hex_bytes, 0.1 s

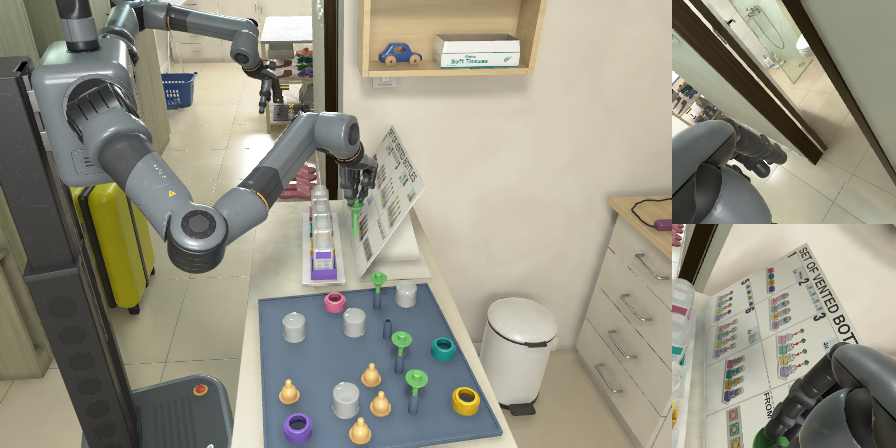R 44 546 1052, 0 100 0, 52 0 86, 6, tips 17 32 123, 24 53 125, 6 57 124, -14 43 56. L -214 509 1632, 0 100 0, -35 0 -94, 96, tips 17 13 122, 29 -106 123, 6 -107 125, -18 -107 121. Camera 1627, 0 51 86, 100 0 0

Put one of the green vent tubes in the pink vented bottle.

8E18C87F68087FF7F3FFF800800800800800800800800800800800800800800800800800800000800800800800800800800800800800800800
